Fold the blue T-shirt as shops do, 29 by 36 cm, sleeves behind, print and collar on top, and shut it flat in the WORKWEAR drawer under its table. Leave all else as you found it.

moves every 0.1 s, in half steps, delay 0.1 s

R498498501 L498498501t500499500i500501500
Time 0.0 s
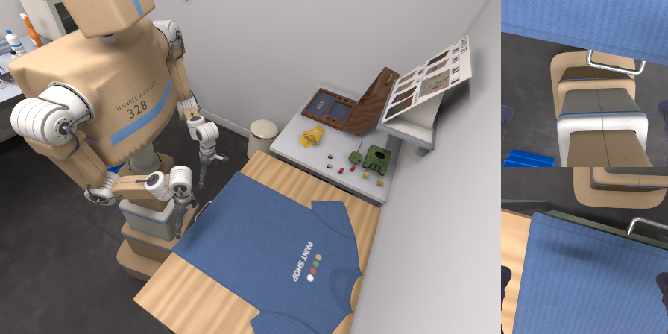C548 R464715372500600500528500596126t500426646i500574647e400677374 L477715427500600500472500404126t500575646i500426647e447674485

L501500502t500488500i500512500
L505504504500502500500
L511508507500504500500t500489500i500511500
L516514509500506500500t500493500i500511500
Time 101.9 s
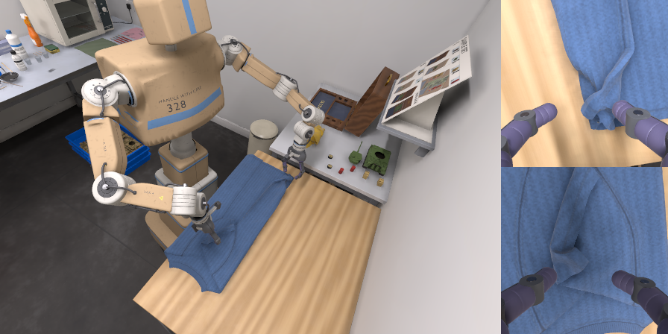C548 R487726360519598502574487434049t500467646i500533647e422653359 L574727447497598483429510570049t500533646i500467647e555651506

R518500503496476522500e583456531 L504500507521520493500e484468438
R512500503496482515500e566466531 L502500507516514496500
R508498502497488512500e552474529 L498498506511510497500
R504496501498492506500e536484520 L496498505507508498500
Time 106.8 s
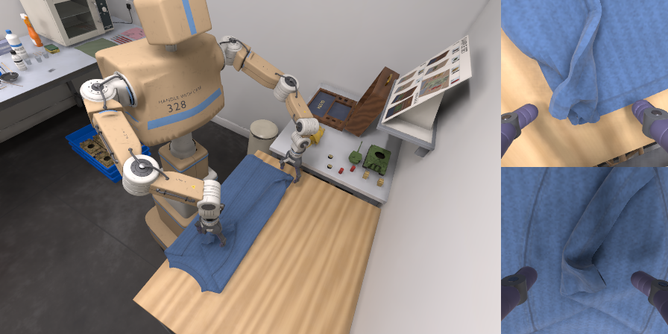C548 R486737363500600500587501450084t500449646i500550647e438644364 L573738454499600500443500582085t500551646i500450647e554646498

R480498513 L483498518
R477494515 L480492519
R477494515 L478490521
R478494513 L480490521
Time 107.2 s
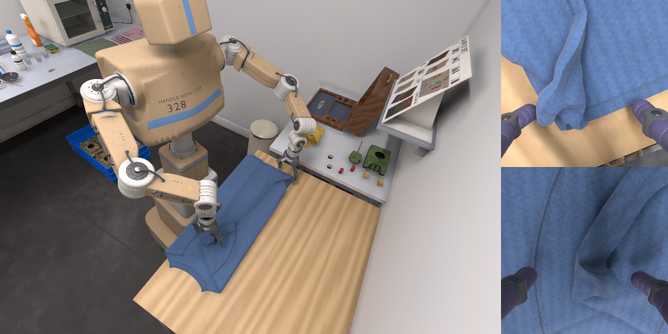C548 R483738366500600500587500450084t500449646i500550647e435645362 L571739457500600500443500582085t500551646i500450647e555647503

R478494513 L482490520
R478492513 L480490519e507490519
R476490512 L480490521e508488517
R477490515e488490491 L482490522e506488514
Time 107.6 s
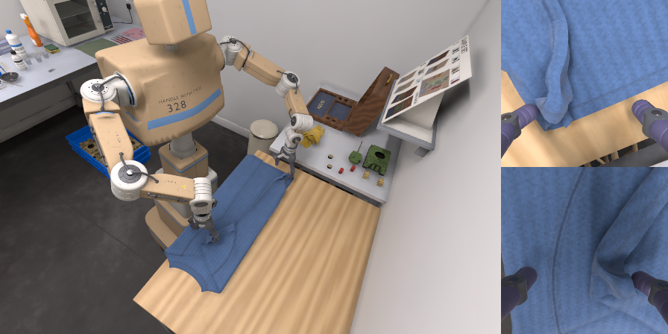C548 R479737368500600500587500450084t500449646i500550647e431645360 L567738461500600500443500582085t500551646i500450647e557646509

R477494515e490486491 L482492522e506492514
R477494515e492490492 L482492522e505494514
R475498514e488498492 L482496522e505494514
R475500514e487502494 L484500522e505494514
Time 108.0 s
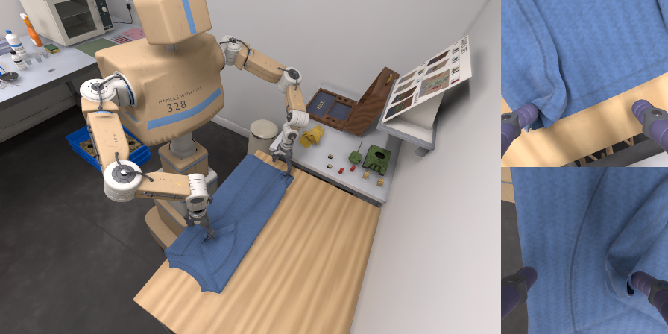C548 R474736371500600500587500450085t500449646i500550647e428643358 L563737465500600500443500582085t500551646i500450647e558645513

R477504515 L482504522
R477506515 L484506522
R477508515 L484510521
R478510513 L487510517
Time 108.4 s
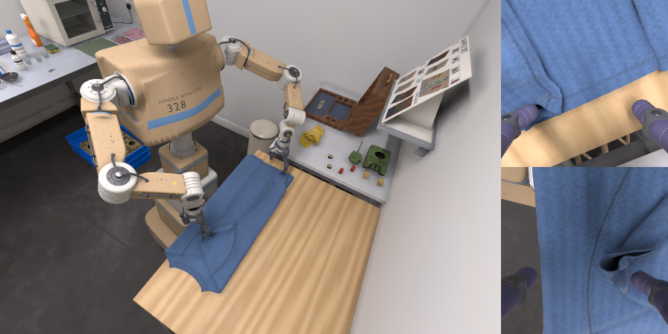C548 R470737373500600500587500450085t500449646i500550647e425644357 L560738470500600500443500582085t500551646i500450647e559644517

R478512511 L487512517
R483514510 L489512516
R487516509 L493514511
R493514504 L496512505
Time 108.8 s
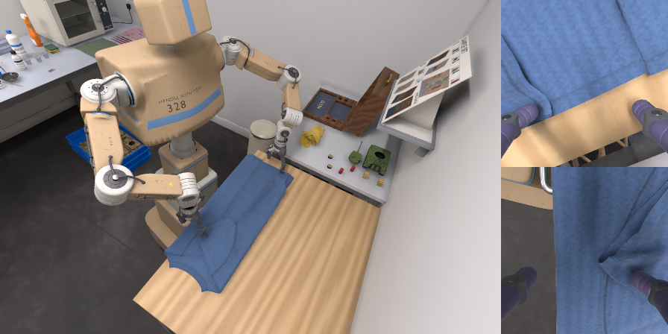C548 R466740375500600500587500450085t500449646i500550647e422646356 L557741473499600500443500582085t500551646i500450647e559646520

R498510501 L497510503
R498506501 L498504501
L498500499
hold
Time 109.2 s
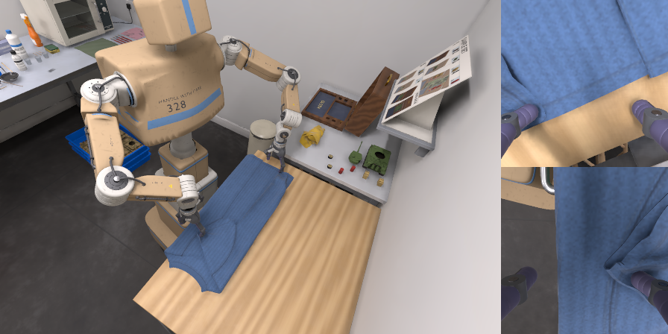C548 R465743376500600500587500450085t500449646i500550647e422648357 L557743474499600500443500582085t500551646i500450647e558647520

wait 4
L500498500i500499499
hold
hold
hold
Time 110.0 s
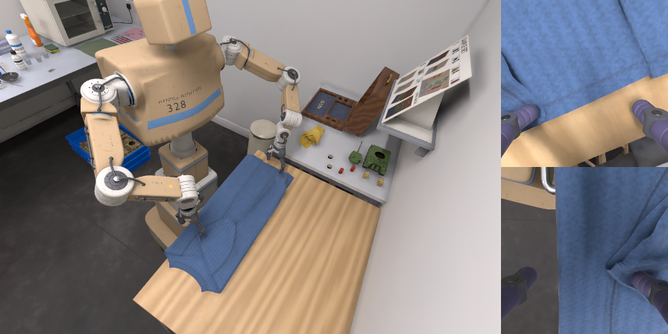C548 R465743376500600500587500450085t500449646i500550647e422648357 L558744473499600500443500582085t500551646i500449646e558648520

hold
R499480502t500513500i500488500 L498480501t500488500i500513500
R499462502499500498500 L498462501501500498500
R500450500498500493500i500488500 L498448499496500493500t500490500i500513500
R500446500494500490500i500495500 L501446498492500485500t500496500i500505500
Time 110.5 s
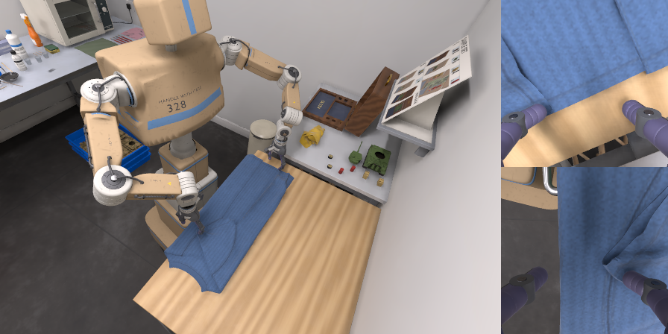C548 R465738376501600500587499450064t500460646i500541647e422646356 L558739473501600500443501582064t500541646i500460646e559646521

R508450502490500485500t500504500i500495500 L507452489486500475500t500497500i500505500
R518456501487500480500t500504500i500495500 L516458479483500471500t500496500i500504500
R529460500486500475500t500503499i500495499 L524458467482500468500t500495500
R535458499486500475500t500514497i500479496e501482496 L529456460480500468500t500492499i500511499e501486490
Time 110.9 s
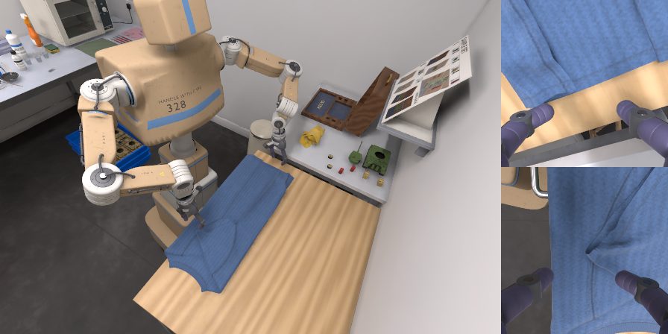C548 R468729376513599493586485451053t500465646i500535647e418642353 L561729470518598490444519581054t500536646i500465646e560642525

R539456500486500475500t500506499i500492499 L531458455480500468500t500499500i500501500
R540456505485500477500t500498501i500503501 L532458453480500468500t500501500
R540460507485500477500 L527460454482500468500t500502501
R537464510485498477500 L523462454481498470500
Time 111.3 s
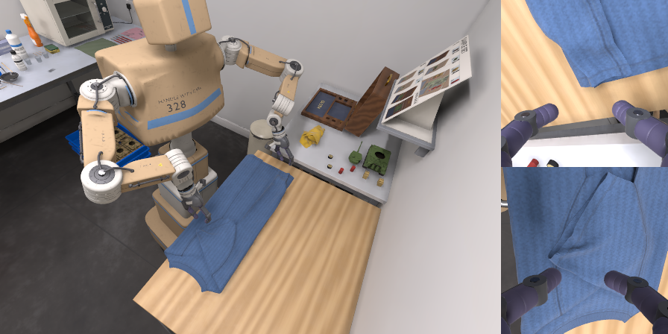C548 R477720376530594483581465453042t500469646i500528646e419639353 L568721460540589477451542577049t500533646i500468646e561640523

R534468513484492481500 L515468459480492476500
R529474516484486489500e533482507 L509476465477486485500
R526478518483480495500e542470512 L505480468474480495500
R525480521482474499500e546464515 L500480469473476501500
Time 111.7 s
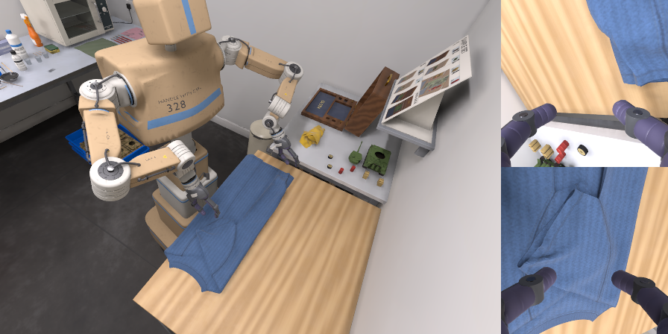C548 R485714378542588476580452463049t500466646i500532647e424637355 L572715451554578468454559566050t500534646i500467646e560641519

R526480526481472501500e551464520 L497480466474474503500
R528480528482472504500e551470526 L495480465474474503500
R529480531483474502500e550470528 L494480463474474503500
R528482533483474502500e549470532 L494482463474474503500
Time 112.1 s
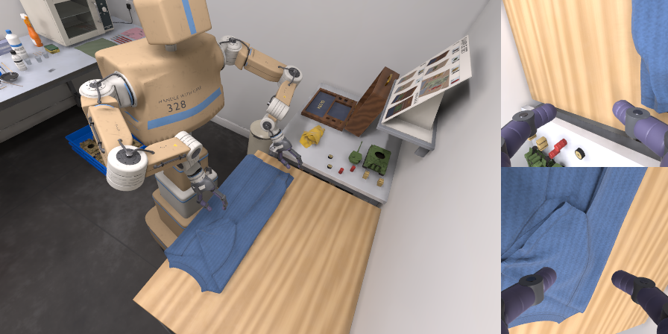C548 R491710383546585473585449486049t500466646i500532647e435630359 L573711444559573465442569544050t500534646i500467646e559643514

R530482535481472501500e547478534 L490482460474474503500
R529484537481472503500e541494532 L488482459474474503500e474552472
R528484535483474502500e535502530 L488484461474474503500e465574484
R527486536483474502500 L491488466474472503500e463568484
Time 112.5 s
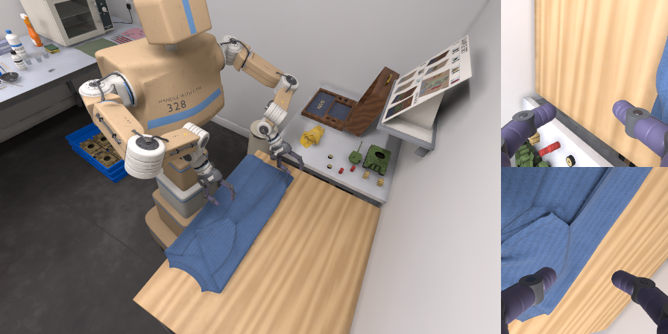C548 R498707390551581472586450510049t500466646i500532647e445625366 L572708435564568463434573518050t500534646i500467646e555649507

R525488538483474502500 L489488464474472503500e468550479
R523492537481472501500 L487488463474474503500e474534482
R520494532482474504500 L488490468474476505500e483516487
R518494532484476504500 L490490468473474507500e487510486
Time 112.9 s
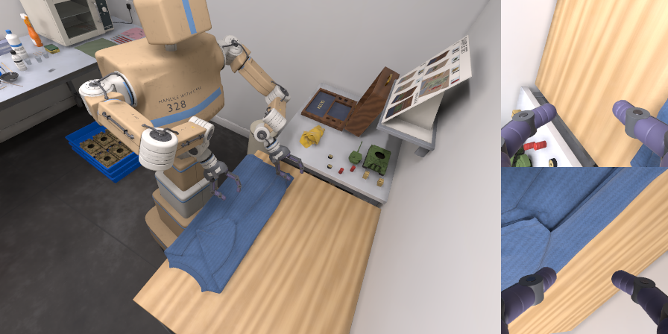C548 R503706398555578472582454533049t500466646i500532647e452625373 L571707427569563464430571492050t500534646i500467646e548661503

R517496529486478506500 L489490470475476510500e489506487
R513496528486478506500 L489492472474476512500e493502488
R513496526488478507500 L489492470474478512500e493500488
R513496526487478509500 L491494473476478512500e494500486
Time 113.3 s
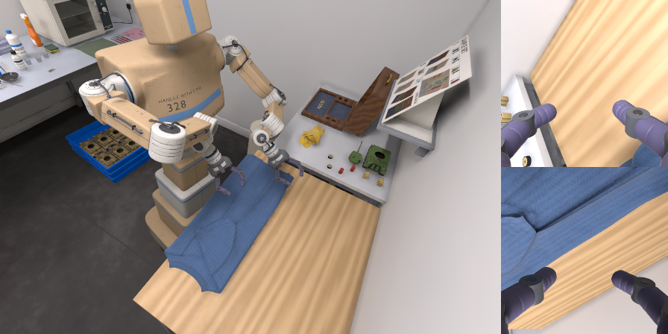C548 R507705404556578472577462551049t500466646i500532647e456624379 L569706421571562466429562466050t500534646i500467646e545664501

R513496526485478508500 L491494473475478514500e492500485
R512496526486480506500 L491494473474476513500e492500483
R512496526488480507500 L489494472474476513500e490500483
R513496526487478509500 L489494472476478512500e490500483
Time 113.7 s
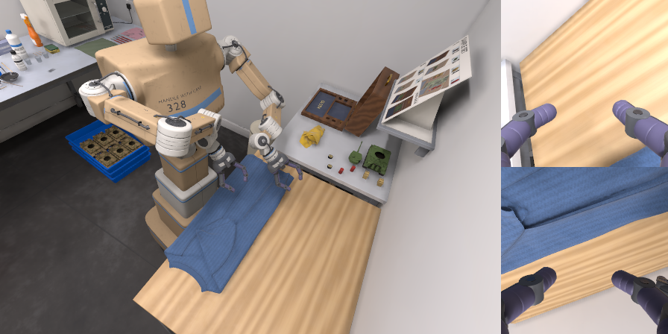C548 R511705409556578473570472566049t500466646i500532647e460623384 L568706415570563467432547444050t500534646i500467646e542665497

R513496526485478508500 L489494470476478512500e489500480
R512496526485478508500 L491494473474476512500e487500478
R512496526487478509500 L491494473474476513500e485500477
R512496524488478507500 L489496472474476513500e483500479
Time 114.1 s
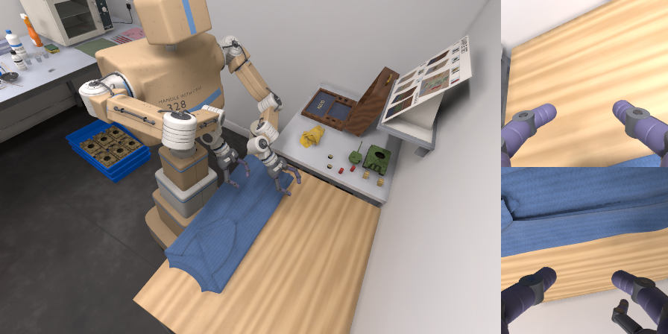C548 R514705415555579474560484578049t500466646i500532647e463622390 L567705409570563468440529426050t500534646i500467646e540666494

R513496522486480506500 L489496472475476514500e481500478
R512498524486480506500 L488496474476478512500e480500476
R509498521488482507500 L490496476478480511500e483502479
R506496516492484506500 L492496483483484508500e484502483
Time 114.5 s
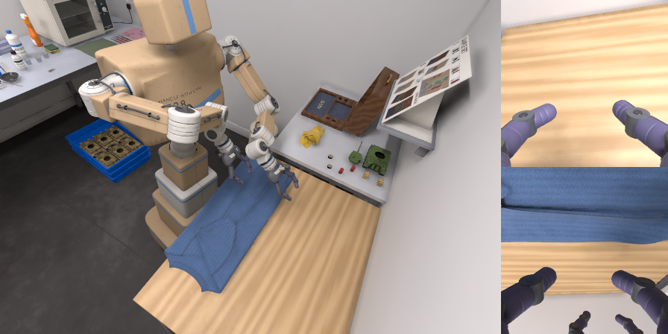C548 R517705419555580474548495587049t500466646i500532647e465620395 L565705403570564468452509413050t500534646i500467646e536666489

R503496513495490505500 L493496488488490505500e487502488
R502498509496494501500e501510502 L494498492491494504500
Re499512498 L495498496
hold
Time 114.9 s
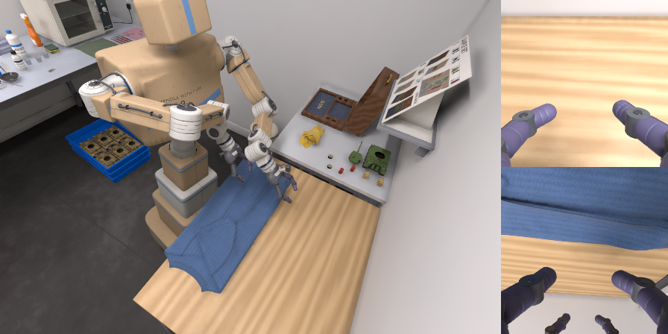C548 R518705422555580475542500591049t500466646i500532647e466620397 L565705400569565468458500409050t500534646i500467646e533667487

R498496499500500500500
hold
L498496501
hold
B497504499
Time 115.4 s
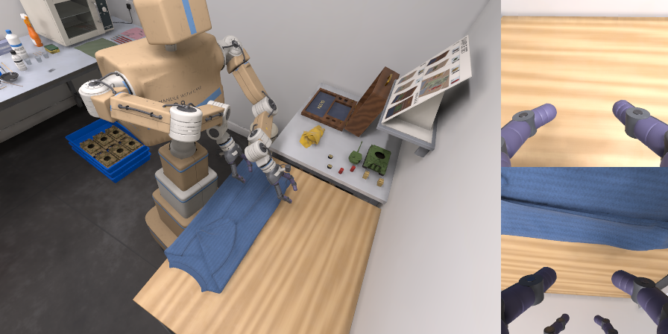C548 R518705422555580475542500591049t500466646i500532647e466621397 L565705400569564467458500409050t500534646i500467646e533667487

B492512497
B485521495
B480528493
B475535492
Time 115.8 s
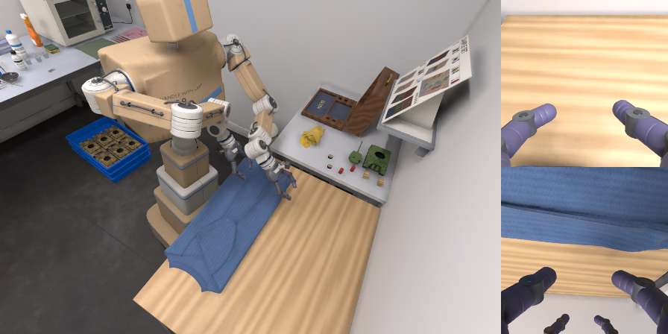C548 R518705427554580474543500590049t500466646i500532647e466621403 L564705406569564467457500410050t500534646i500467646e534667491

R499496504 B472540491
B468546489
B467547489
B466548489
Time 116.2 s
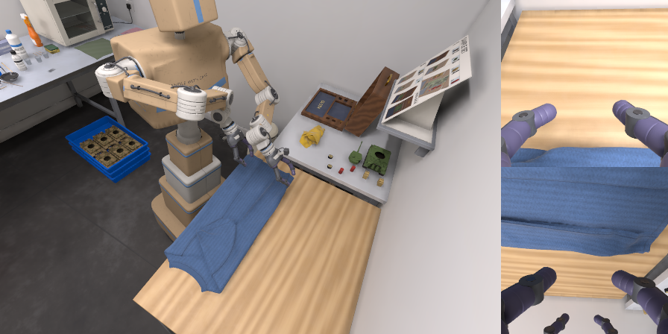C548 R519705447554580473546500589049t500466646i500532647e466621422 L565705423568564465454500411050t500534646i500467646e537667509

B466548489
B468546489
B470542490
B474536491
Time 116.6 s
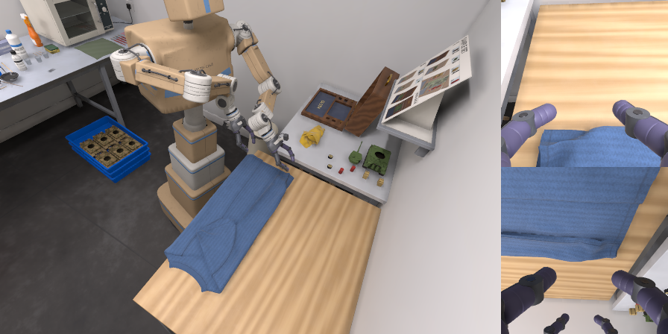C548 R521705469553580471548500588049t500466646i500532647e467621445 L566705444567564463451500413050t500534646i500467646e541667530

B479529493
B485522495
B491514497
hold
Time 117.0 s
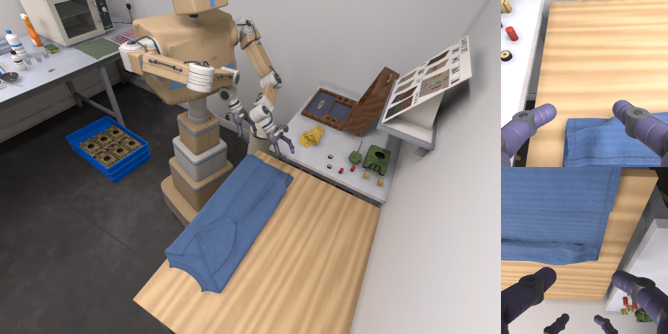C548 R523705481552580470550500587049t500466646i500532647e468621460 L567705455566564461450500414050t500534646i500467646e543667543

hold
hold
hold
hold
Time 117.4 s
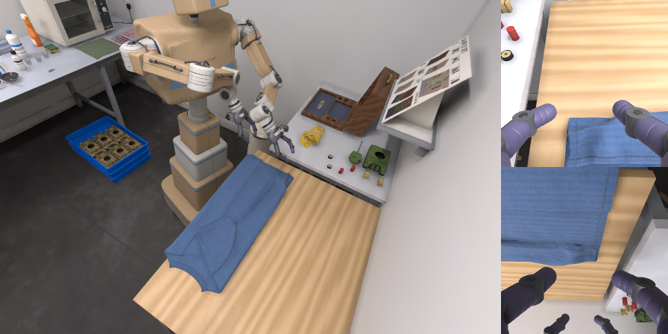C548 R523705481552580470550500586049t500466646i500532647e468621461 L567705455566564461450500414050t500534646i500467646e544667544

R497498503 L497498503
R498508501e495528488 L498506501e493512496
R496522499e492558483 L496522499e490532497
R496538499e492578483 L496538499e488550497
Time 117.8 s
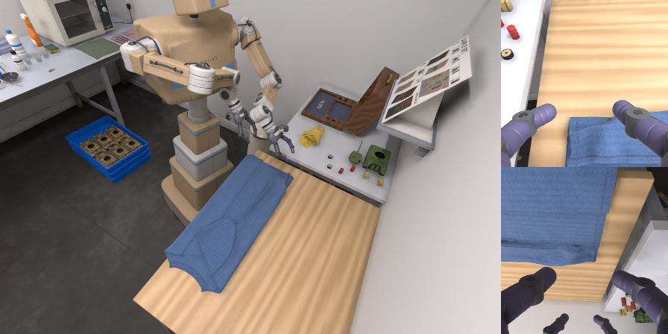C548 R523706481552580470550500587049t500466646i500532647e468623461 L567706456566564461450500414050t500534646i500467646e544668545

R496550499e493582488 L498548501e486556496
R498552501e494580490 L498552501e486556496
R498550501e494576492 L498550501e486554496
R498542501e495560495 L498540501e493546496
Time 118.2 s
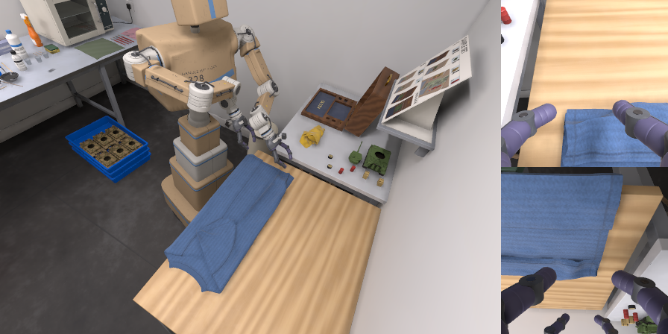C548 R523717481552580470550500587049t500466646i500532647e467639459 L567717455566565461450500414050t500534646i500467646e541679544

R498540501e499550496 L498538501e497542497
R498538501e499544496 L498538501e499542498
R498536501e501540496 L498536501e501542498
R498532501e501536496 L498530501e503542497
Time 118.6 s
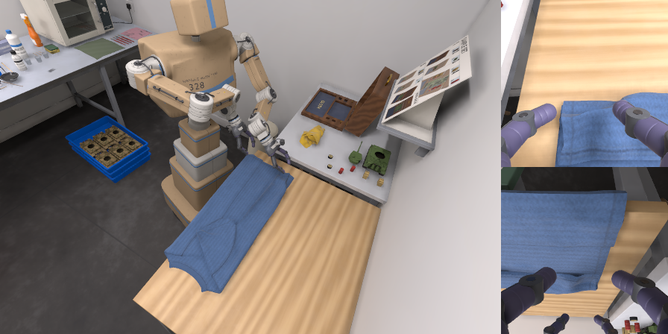C548 R523726481552580470550500587049t500466646i500532647e467651458 L567726455566564461449500414050t500534646i500467646e541688544

R498518501e502526499 L499518502e503532497
hold
L498496501
hold
